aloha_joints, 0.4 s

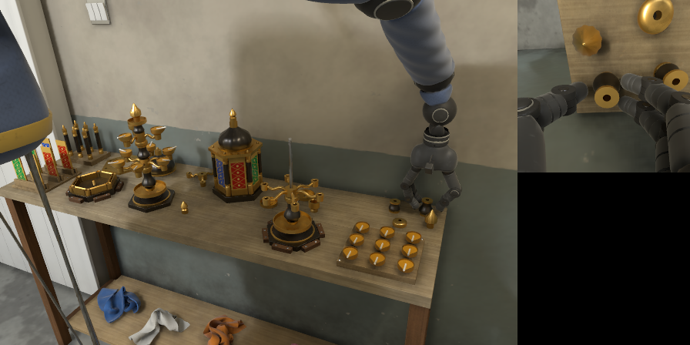R joints 77 29 -120 45 -52 14 15, 960 -449 42, 6 1 -100, -17 99 0, 38, tips 0 -31 177, 15 29 178, -15 30 178. Torso joints 910. Camera -69 -799 643, 65 62 -44, 67 -74 -6
[1.347, 0.502, -2.091, 0.783, -0.904, 0.251, 0.263, 0.25, 0.000, -0.031, 0.177, 0.015, 0.029, 0.178, -0.015, 0.030, 0.178, 0.910]

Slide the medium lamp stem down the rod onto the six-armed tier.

[1.348, 0.503, -2.090, 0.785, -0.903, 0.248, 0.264, 0.17, 0.000, -0.026, 0.177, 0.015, 0.024, 0.178, -0.015, 0.024, 0.178, 0.910]
